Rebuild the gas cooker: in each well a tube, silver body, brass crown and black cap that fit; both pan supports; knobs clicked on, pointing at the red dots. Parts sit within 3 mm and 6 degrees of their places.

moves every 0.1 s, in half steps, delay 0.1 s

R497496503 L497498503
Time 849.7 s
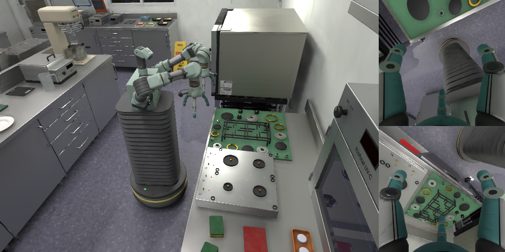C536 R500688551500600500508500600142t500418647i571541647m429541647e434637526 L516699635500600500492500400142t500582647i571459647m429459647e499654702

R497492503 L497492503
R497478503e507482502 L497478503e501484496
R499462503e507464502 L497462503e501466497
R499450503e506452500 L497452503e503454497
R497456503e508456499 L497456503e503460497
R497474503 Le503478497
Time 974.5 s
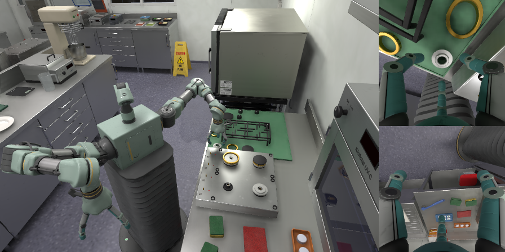C536 R421680367500600500572500569142t500418647i571541647m429541647e355630392 L533753548500600500574500433076t500546646i540477646m460477647e504684611

L498540501t500485498i482510496m519511496
L498534501t500495500i494503499m506504499
L498526501t500502501i503498501m497498501
L498520501
hold
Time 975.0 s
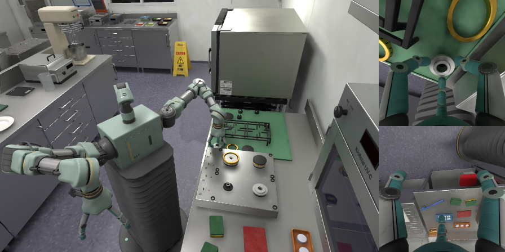C536 R421680367500600500572500569142t500418647i571541647m429541647e355630392 L533761548499600500574501433065t500542647i535480646m465480646e505685610

Lt500502500
hold
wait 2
Lt500491500i493504500m507504500
Lt500496499i495503499m505503499
Lt500483496i480512494m521512494
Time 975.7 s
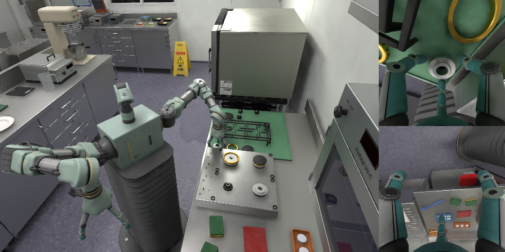C536 R421680367500600500572500569142t500418647i571541647m429541647e355630392 L533762548499600500574501433064t500540647i535480647m465480647e505685610

Lt500495500i496502500m504503500
Li502499501m498499501
Lt500491498i487506497m513507496
Lt500476490i469518484m531518483
Lt500466482i458525471m543525469
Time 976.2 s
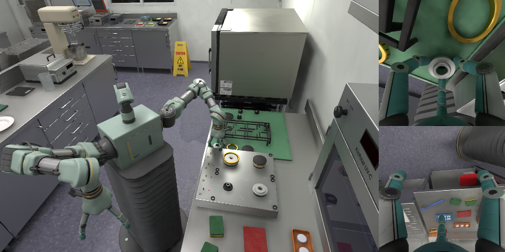C536 R421680367500600500572500569142t500418647i571541647m429541647e355630392 L533762548499600500574501433049t500533646i529484646m472484646e505685610

L498488501t500469484i461522474m540522473
L497470499t500472487i463520478m537520477
L497446497t500474488i465519479m535519479e495500504
L496422493t500475489i465519480m534519480
L498406475i466518481m534519481
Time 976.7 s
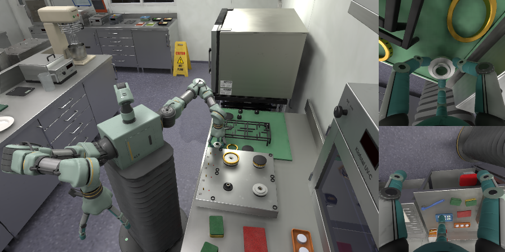C536 R421680367500600500572500569142t500418647i571541647m429541647e355629392 L533757547499600500574500433047t500531645i528484645m472484645e504685610

L499396452t500476490
L503402423
L503414398
L504434381t500477490i467518482m534518481
L505452370
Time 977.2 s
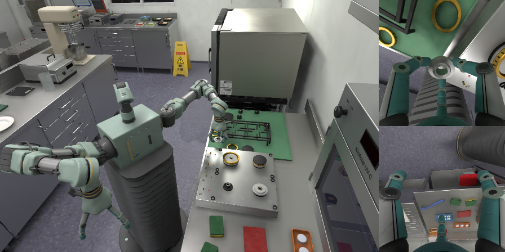C536 R421680367500600500572500569142t500418647i571541647m429541647e355629391 L534738534500600500574500433047t500531645i528484645m472484645e519685600

L503466367
L503474365
L504480362
L504484362
L504490362
